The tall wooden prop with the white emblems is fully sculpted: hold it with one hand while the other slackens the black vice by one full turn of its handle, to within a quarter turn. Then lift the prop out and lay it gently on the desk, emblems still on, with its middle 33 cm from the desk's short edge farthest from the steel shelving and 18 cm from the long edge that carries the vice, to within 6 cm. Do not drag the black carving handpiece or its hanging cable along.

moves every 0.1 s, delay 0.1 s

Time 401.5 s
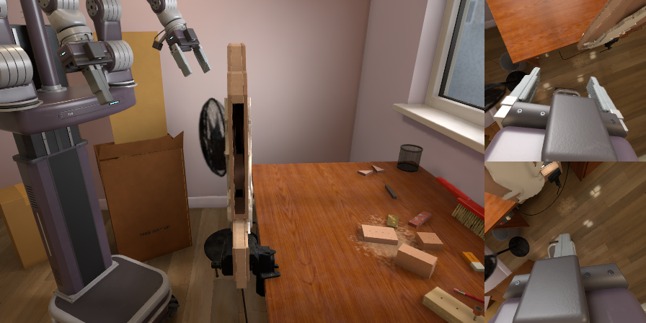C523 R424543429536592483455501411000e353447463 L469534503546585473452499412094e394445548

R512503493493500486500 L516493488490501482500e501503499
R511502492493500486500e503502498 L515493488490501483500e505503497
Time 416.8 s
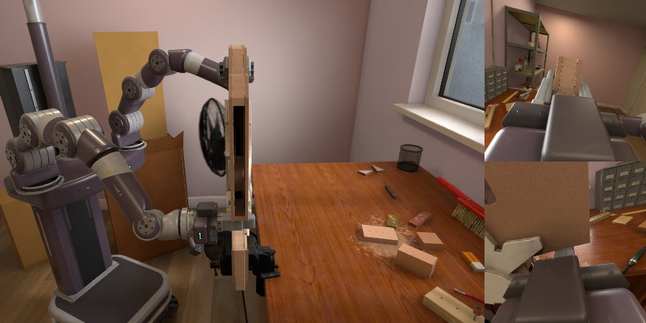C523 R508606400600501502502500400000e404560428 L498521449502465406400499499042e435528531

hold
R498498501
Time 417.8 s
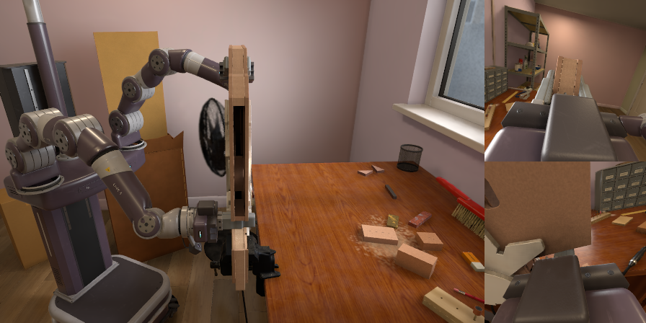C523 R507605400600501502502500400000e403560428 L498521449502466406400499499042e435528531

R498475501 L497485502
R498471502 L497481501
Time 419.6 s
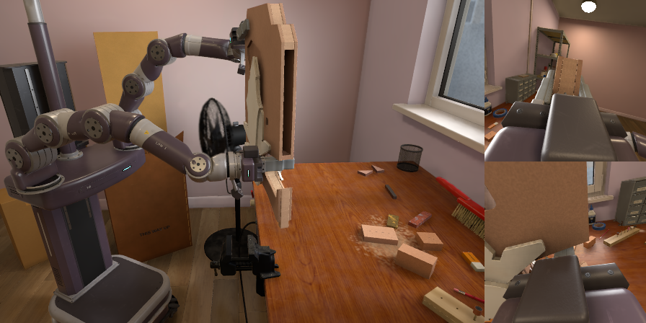C523 R534585430600500509509499400000e413557444 L513502479523466409403500476042e431520544

R503533510 L504538503
R500527506 L500531500
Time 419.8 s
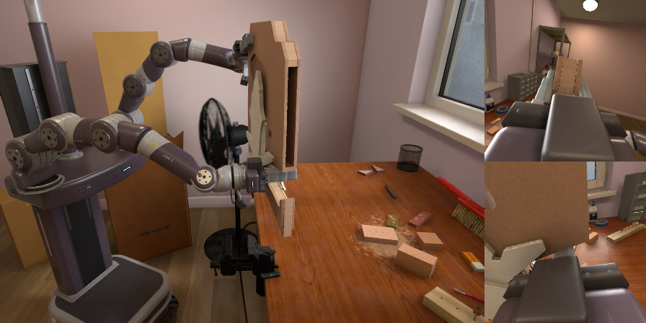C523 R536594432600500509509499400000e415564445 L515511480523466409403500475042e432522545

R498519504 L498523498
R497511503 L498516498
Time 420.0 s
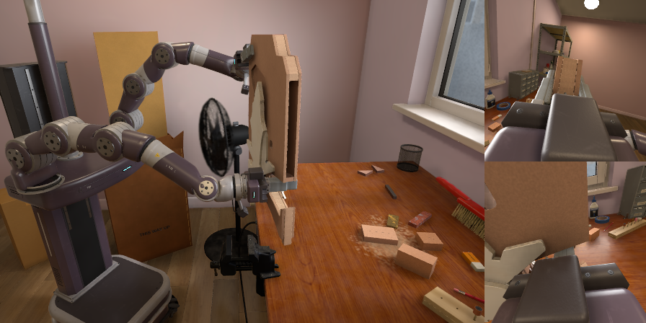C523 R536600433600500509509499400000e417570446 L515517481524466409403500475042e433523545

R497506503 L498511498
R498503502
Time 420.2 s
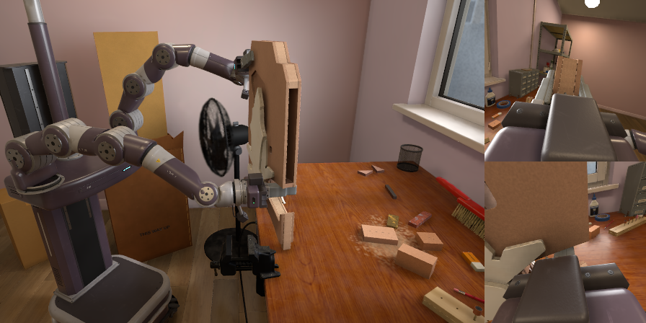C523 R536604433600500509509499400000e417573446 L515520481524466409403500475042e434524545

R498503502
R497504501
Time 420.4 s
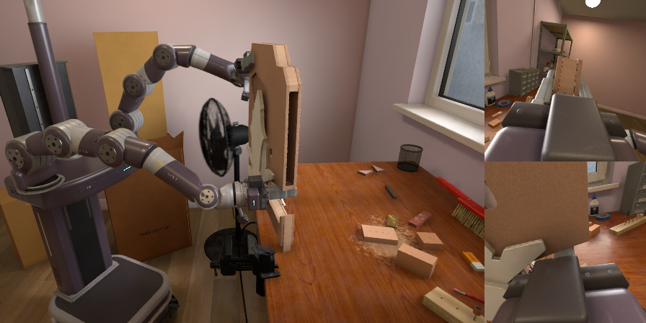C523 R536605433600499509509499400000e417574446 L516522481524467409403500474042e435524545

R497506501
L497497498
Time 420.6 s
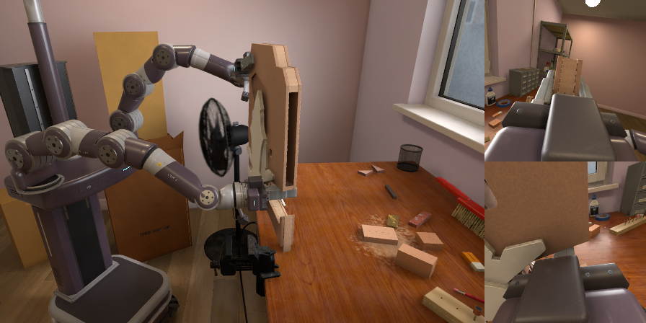C523 R536605433600499509509499400000e418575446 L515522481524467409403500475042e435524545

hold
hold
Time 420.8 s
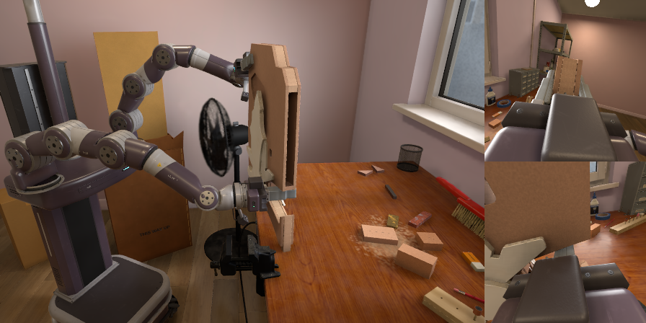C523 R536606433600500509509499400000e418576446 L515522481524467409403500475042e435524545

hold
hold
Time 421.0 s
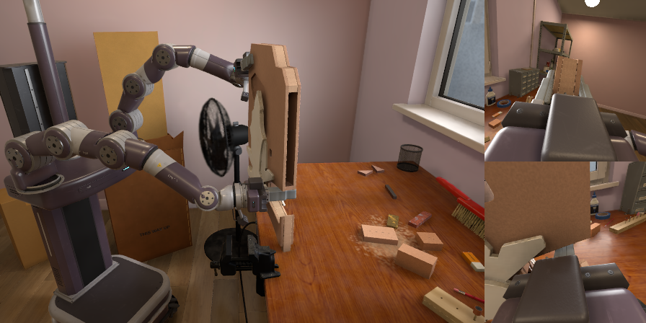C523 R536607433600500509509499400000e418576446 L515522481524467409403500475042e435524545

hold
R497500499
R497501498
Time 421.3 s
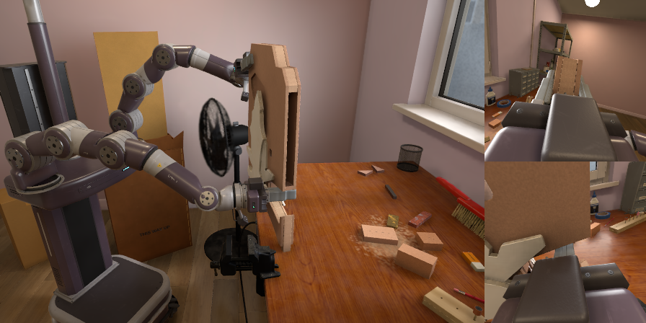C523 R536607433600500509509499400000e418576446 L515522481524467409403500475042e435524545

hold
hold
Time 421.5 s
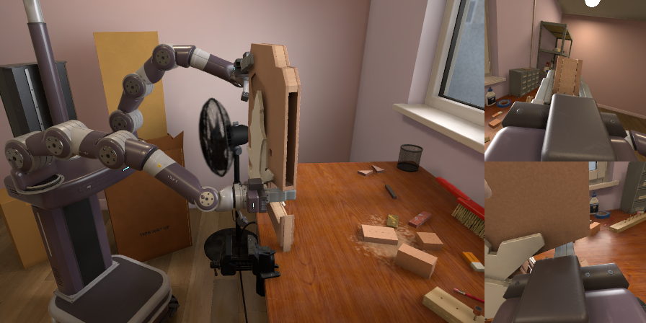C523 R536608433600500509509499400000e418576446 L515522481524467409403500475042e435524545

hold
R491498499
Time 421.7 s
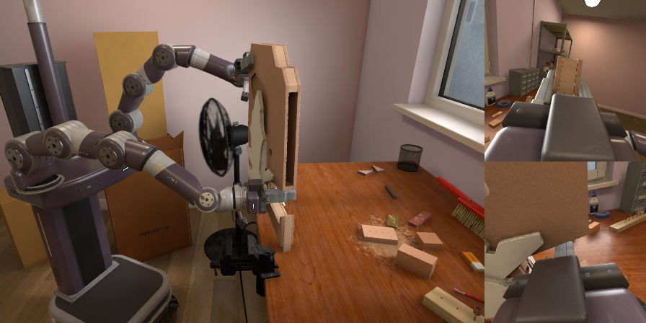C523 R536608433600500509509499400000e418577445 L515522481524467409403500475042e435524545

R482498498
R469496497
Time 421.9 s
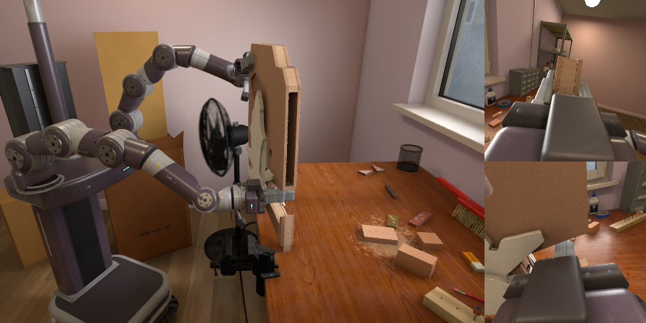C523 R534608433600500509509499400000e417575445 L515522481524467409403500475042e435524545

R458495497 L498497499
R452490498 L499498501498499501500
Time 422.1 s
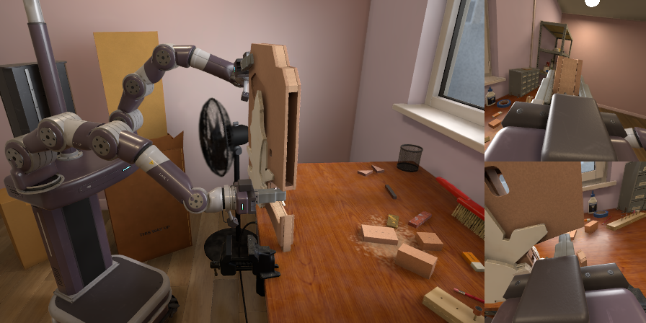C523 R527607432600500508508499400000e415569445 L515522481524467409403500475042e435524545

R451486498 L501499503497497502500
R460485500500499501500 L504500507496495503500
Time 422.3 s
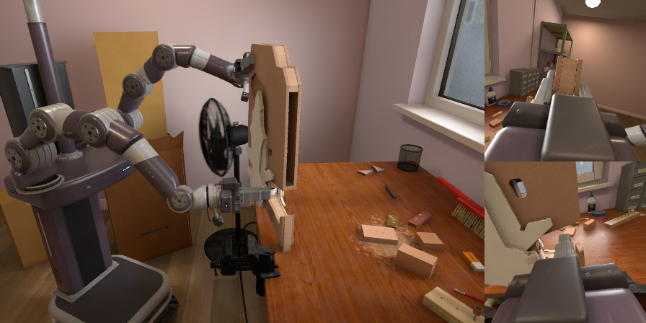C523 R517605432600500508508499400000e410560444 L515522481525466409404499473042e435524545

R471487501500499502500 L506501510495493505500
R481490502500500502500 L509504515494491507500
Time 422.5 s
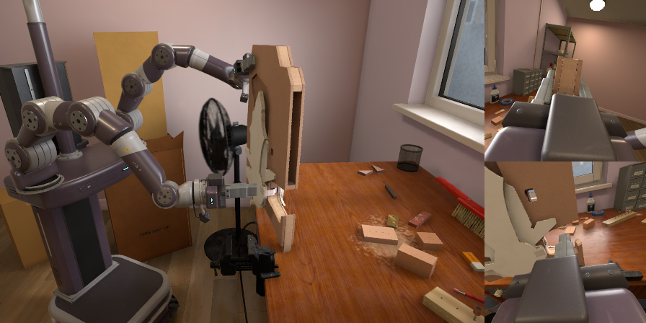C523 R509602432600501508508499400000e406553444 L517523483530465411405495469042e434524545

R488491503500500503500 L510506519493490508500
R492492503500500503500e496494502 L513509523492489510500e498495503
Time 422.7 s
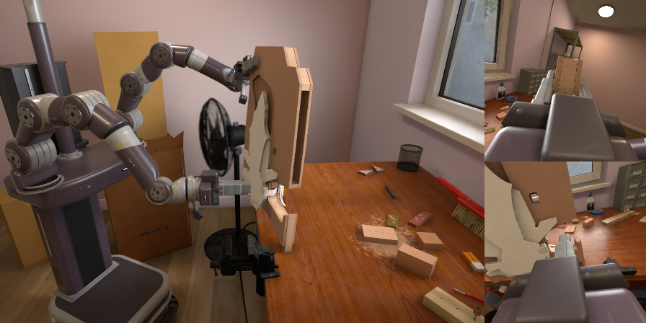C523 R506600432600503508508500400000e403549444 L519525487539463416408489462042e432523546

R495494502500500503500 L515511525492489511500
R496495502500501503500 L515513527492489512500
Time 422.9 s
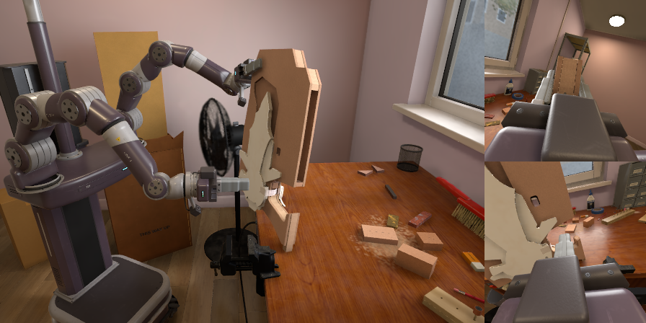C523 R505599433600505508508500400000e401546445 L523527493549462422413480455042e431522546

R497496503500501504500 L516514527492489512500
R499496503500500504500 L517516527492490513500
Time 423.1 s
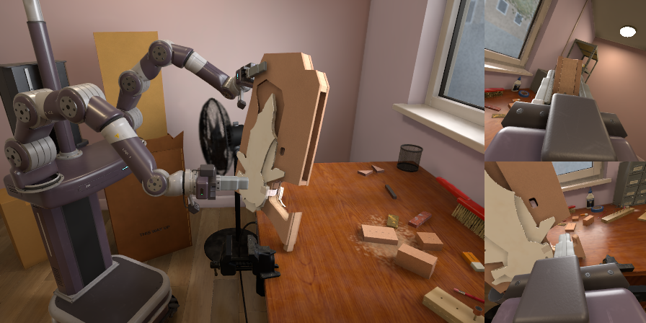C523 R504598433599508507507500400000e400545446 L526531499559462429419469449042e431521547

R500497502500500503500 L517519528491490513500
R500498502500501503500 L518522530491490514500
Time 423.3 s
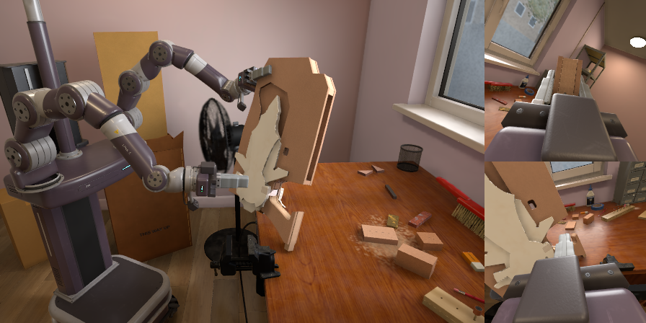C523 R505598434599511507507500400000e399543447 L530535505568463436427459446042e431522548

R501498502500501503500 L517524529491491514500
R502498502500500503500 L518526529491491515500
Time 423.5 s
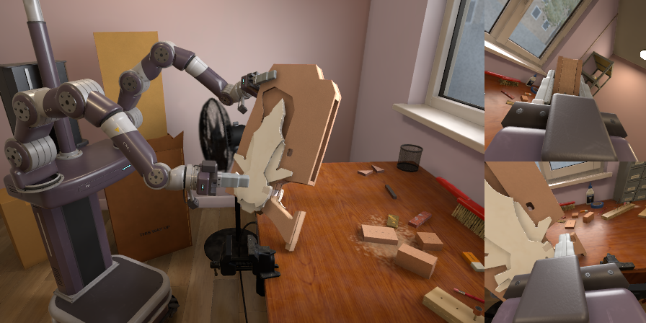C523 R505598435599513507507500400000e399542447 L535541512576467444435449443042e432522549

R502499503500500503500 L518528529491492516500
R503500503500501504500 L518530528492493516500
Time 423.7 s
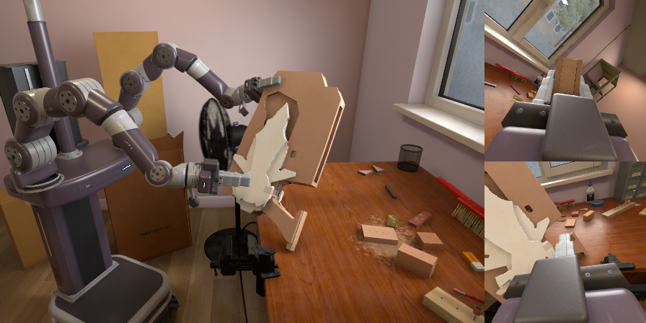C523 R506598435599515507507500400000e399542448 L539547518583472452446439443042e433524550

R504500503499501504500 L518532527492493516500
R505501503499501504500 L518535527492493517500
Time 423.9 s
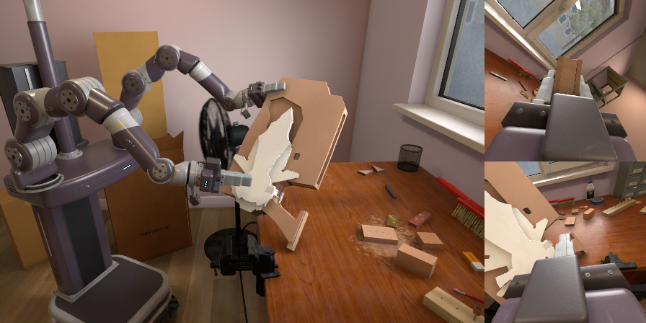C523 R507598436598519506506500400000e400541449 L543554524588478458456430444042e435525551

R506502503500501504500 L518536525492494517500
R507504504500501505500 L518539525492495516500
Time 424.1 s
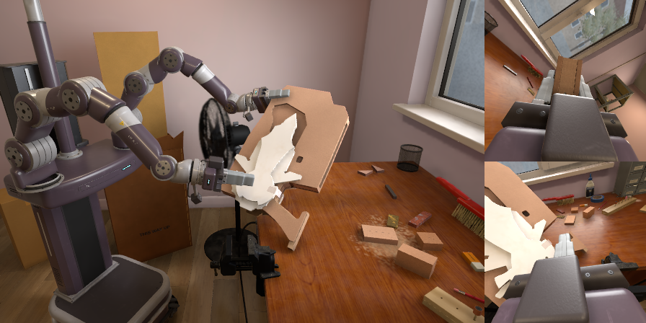C523 R509599437598522505505500400000e400541449 L548562530592486464468422447042e438528552

R509505504500501506500 L518541523492496515500
R511506505500501506500 L517543522492498514500
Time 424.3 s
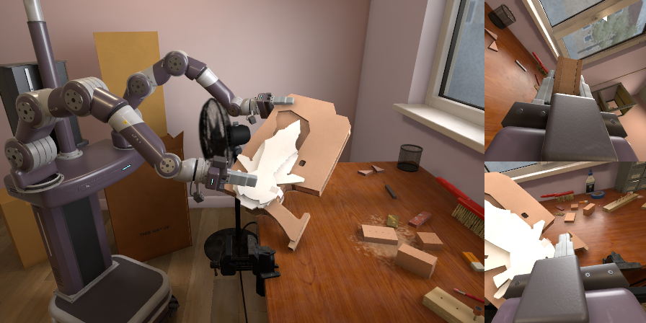C523 R511600438597525505505500400000e401541450 L552571536594494468478415452042e441531553

R513509505500501506500 L517543520492499512500
R515510506499501506500 L516543518492500510500
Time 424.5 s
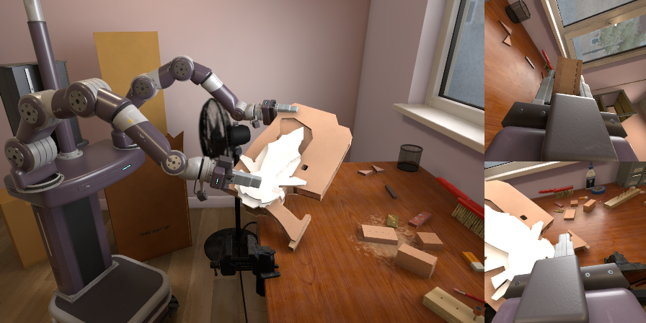C523 R514602439595530504504500400000e403542451 L557581540595501469487410457042e446535555

R516512505500501506500 L516543516492500509500
R516514506500501506500 L516543514491501507500
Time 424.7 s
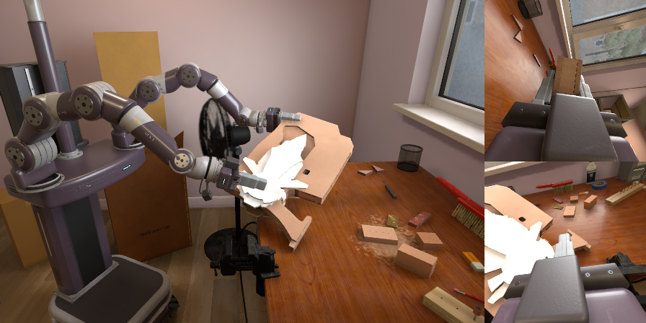C523 R518605440594535503504500400000e405544452 L561591544595505468492407464042e451542558

R516516505500501505500 L515543512491501506500
R516516504499501505500 L513540510492501505500
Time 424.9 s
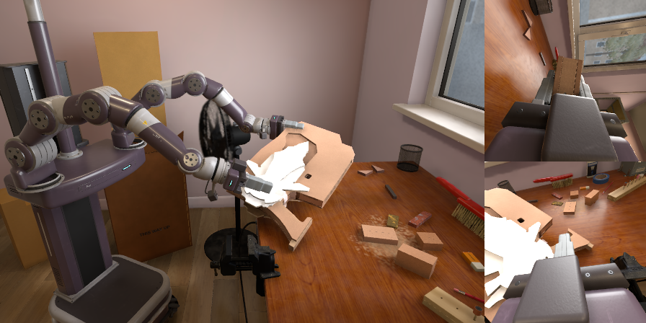C523 R522608442592539503503500400000e409548453 L565601547594506465496404471042e455550560

R515517504500501504500 L512536507493501504500
R513518503500501503500 L510530505494501503500
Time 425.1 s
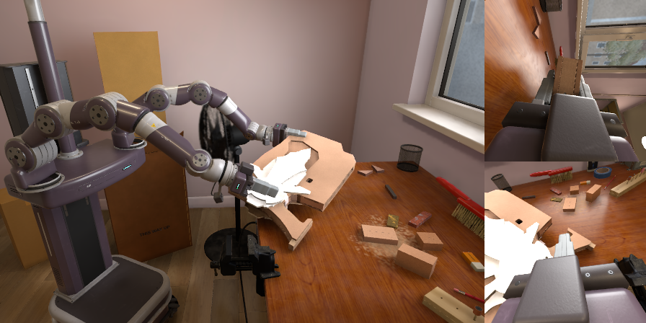C523 R526612443591542502502499400000e412552453 L568610549593507463499403477042e459560563

R512520503500500502500 L508526503495501502500
R511519503500500501500 L506521502496500502500
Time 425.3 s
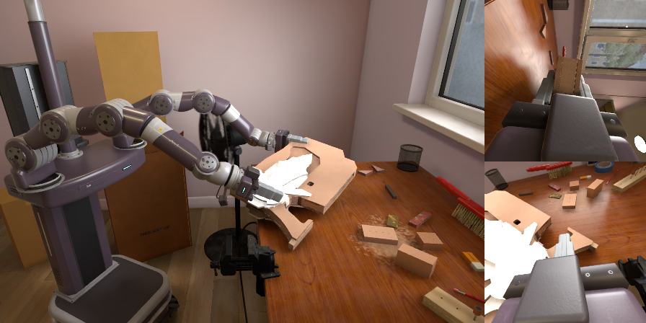C523 R529617444589545501502500400000e415556454 L571617550592507461500402482042e462569564

R510520502 L504518501496500502500
R508518502 L503514500497500502500
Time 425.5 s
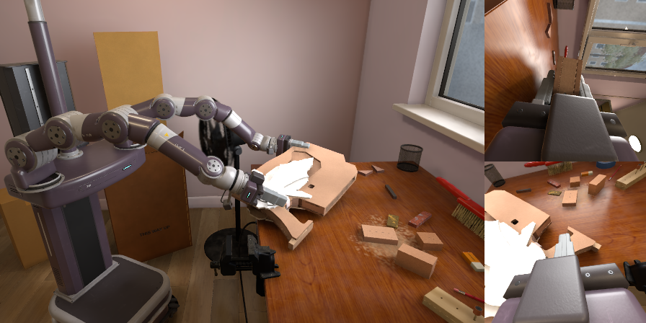C523 R532622444589546502502500400000e418561454 L572622551591506460501401486042e463576565

R505517501 L503512499498500502500
R502513500 L502508499499500502500
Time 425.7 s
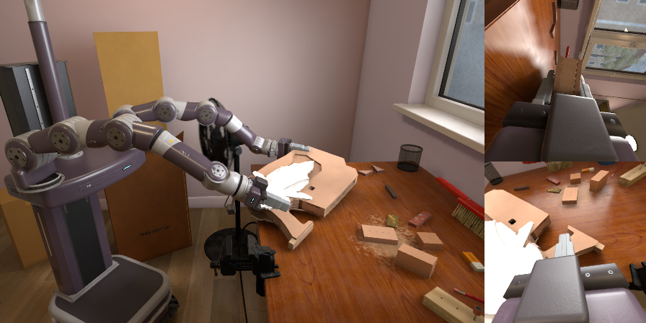C523 R534626445589546502502500400000e420567454 L573626551591506459501401489042e463581566

R500511499 L501505499499499501500
R499509499 L500500499
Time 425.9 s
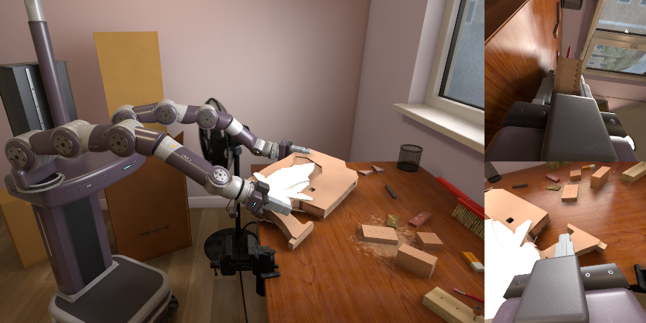C523 R535629445589546502502500400000e420571454 L574628551591506459502400491042e464586566

R497508500
R497504500500500500500 L499495498501499500500
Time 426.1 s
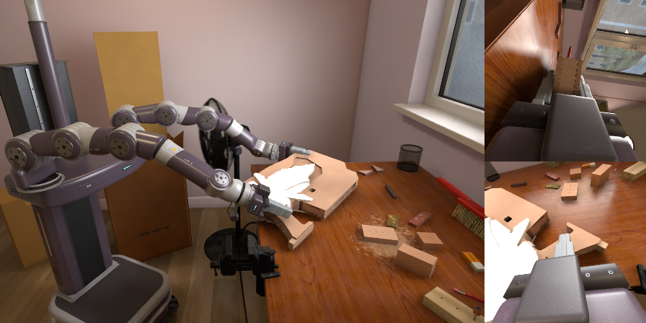C523 R535631445589546502502500400000e421573454 L574629551591506459502400491042e464587566

hold
hold
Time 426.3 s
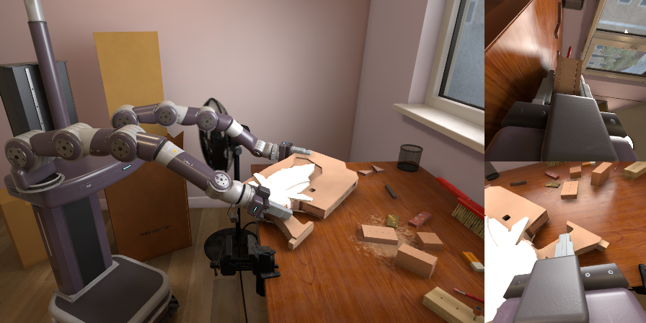C523 R535632445589546502502499400000e421575454 L574629551591506459502400491042e464588566

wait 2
R496498500
R495497500
